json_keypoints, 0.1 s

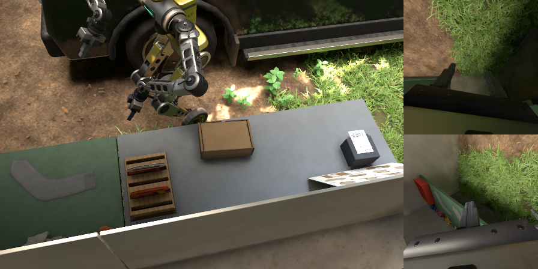R 492 36 974, 67 0 -74, -74 0 -67, 0. L 410 247 689, 48 -13 -87, 53 83 17, 68. Base. Camera 737 1195 2146, -33 -38 -87, -81 59 5
{"right": {"points": [411.4, 35.5, 1063.2, 499.1, 35.6, 980.7, 484.2, 35.7, 967.3]}, "left": {"points": [352.5, 262.2, 793.9, 433.2, 283.3, 696.9, 386.1, 210.2, 682.0]}, "base": [0.0, 0.0, 0.000]}

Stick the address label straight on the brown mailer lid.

{"right": {"points": [411.3, 35.7, 1062.5, 499.1, 35.8, 980.0, 483.9, 35.8, 966.4]}, "left": {"points": [329.6, 267.1, 750.4, 409.3, 290.8, 652.5, 356.6, 217.7, 634.9]}, "base": [0.1, 0.0, 0.000]}
